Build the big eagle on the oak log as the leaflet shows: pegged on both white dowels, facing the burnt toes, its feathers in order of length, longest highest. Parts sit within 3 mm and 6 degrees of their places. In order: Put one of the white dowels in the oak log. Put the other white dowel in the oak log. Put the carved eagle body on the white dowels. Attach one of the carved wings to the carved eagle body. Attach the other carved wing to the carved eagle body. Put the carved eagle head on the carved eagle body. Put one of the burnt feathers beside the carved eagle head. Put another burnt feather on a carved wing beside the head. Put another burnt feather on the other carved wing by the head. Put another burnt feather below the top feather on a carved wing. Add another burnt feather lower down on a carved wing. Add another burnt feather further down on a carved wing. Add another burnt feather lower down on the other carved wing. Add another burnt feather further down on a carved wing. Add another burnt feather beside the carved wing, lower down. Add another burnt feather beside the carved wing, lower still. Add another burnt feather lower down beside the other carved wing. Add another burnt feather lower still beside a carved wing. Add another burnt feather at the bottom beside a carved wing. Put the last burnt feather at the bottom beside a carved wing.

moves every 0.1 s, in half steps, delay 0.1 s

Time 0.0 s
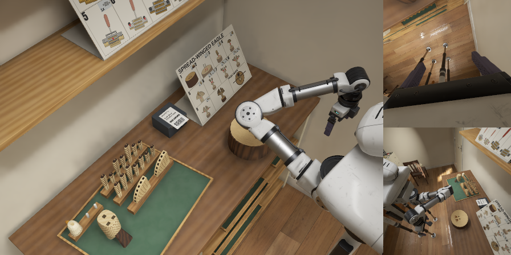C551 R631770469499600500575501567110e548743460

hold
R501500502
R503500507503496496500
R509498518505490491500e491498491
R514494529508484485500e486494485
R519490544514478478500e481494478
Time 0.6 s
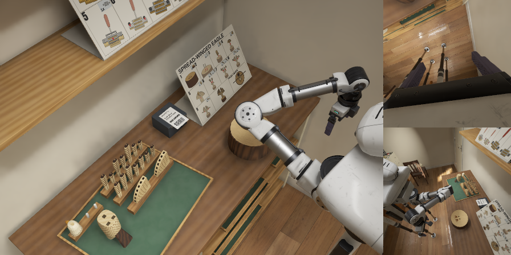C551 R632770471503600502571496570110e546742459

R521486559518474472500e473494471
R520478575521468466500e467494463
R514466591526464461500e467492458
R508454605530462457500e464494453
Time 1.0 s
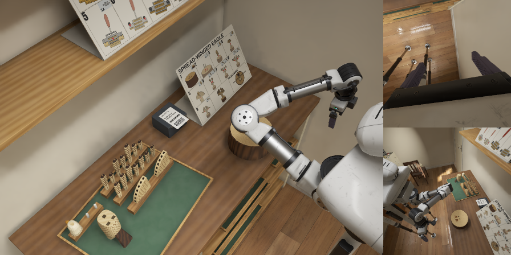C551 R637766484522596518552473581110e541741452

R495440615536462454500e463492447
R481424622541462452500e462490438
R464406624546464452500e462490434
R446390619551468454500e465490430
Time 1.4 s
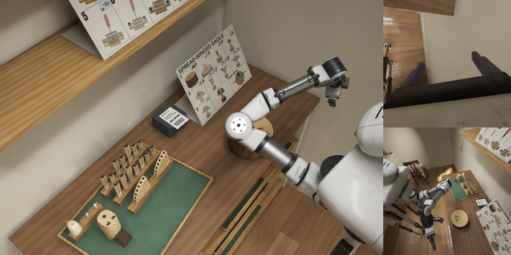C551 R634750512544572553511437577110e533738440

R428376610555470456500e467486427
R413366592557474457500e470488423
R404362572558480464500e472490423
R399364548559486470500e476490423
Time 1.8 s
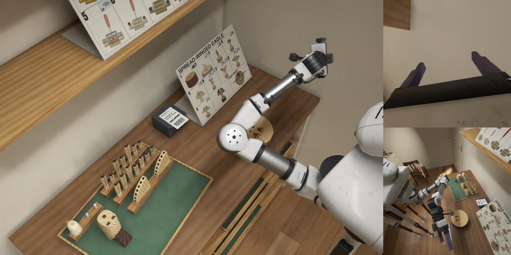C551 R620727530547537580480416551110e527736426

R399366526560492476500e481488423
R405376501556496482500e486490425
R413388484552500488500e489494430
R422402471548502493500e493492435
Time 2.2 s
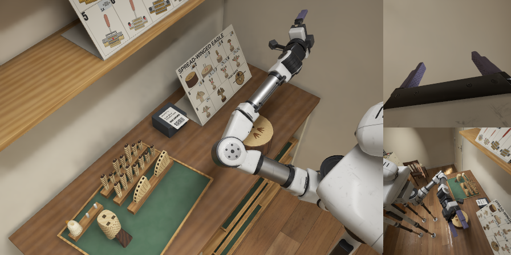C551 R598698533545491589463407510110e525733410

R433416461542506500500
R445434455535508503500
R454448455529508506500
R465462459525508506500e498504463
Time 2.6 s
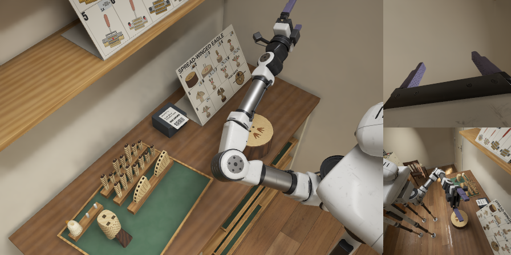C551 R587685526548471583464407489110e525729398

R476472463519508507500e498506472
R481482469514506507500e499506479
R487488477510504506500
R494494487
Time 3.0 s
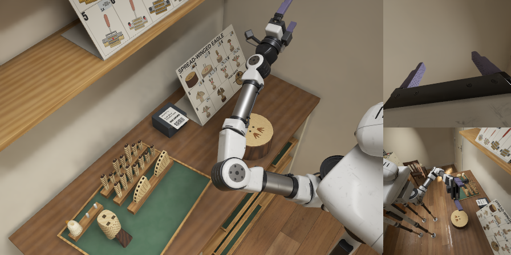C551 R582679519553463576468408478110e525730392

R497498495503502501500
hold
hold
hold
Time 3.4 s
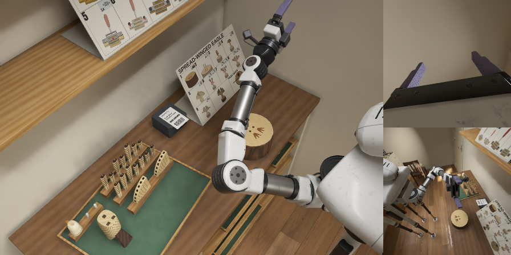C551 R581679517555463575468408477110e525730392

R494482492507498497500e494516505
R488460484516498492500e487532510
R476434469527496487500e479558521
R466416456534492484500e473594550
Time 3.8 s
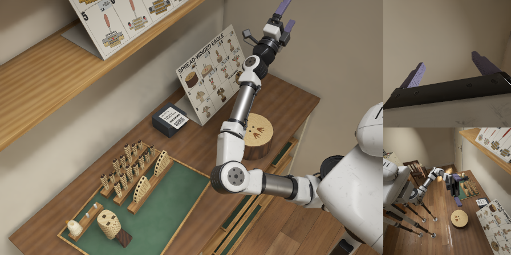C551 R579673515552455573465411470110e522736394

R451398439543490479500e473642593
R438388425550488474500
R425390416552484471500
R417398409552482469500
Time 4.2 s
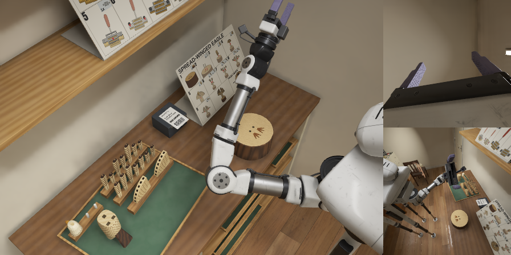C551 R569652501538428557457431442110e521765418

R407410402550480465500
R400422397551478463500
R394436393550476461500
R389448389547476460500
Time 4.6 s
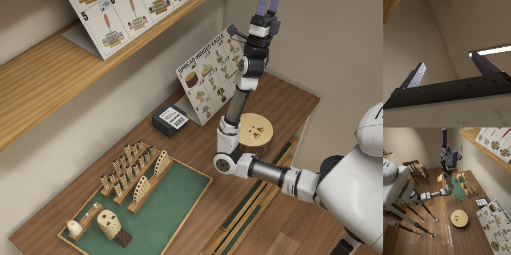C551 R549635481512406532455467417110e537779450

R387464383546476456500e608482619
R384480382547474453500
R383500385545474450500
R383516389542476449500
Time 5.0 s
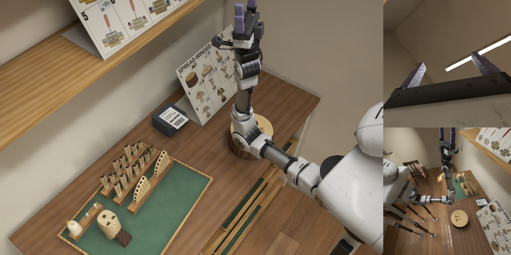C551 R525629458479402500468507406110e559772472

R386536390539476446500
R388552394538476444500
R392568403537478443500
R398582411536480441500
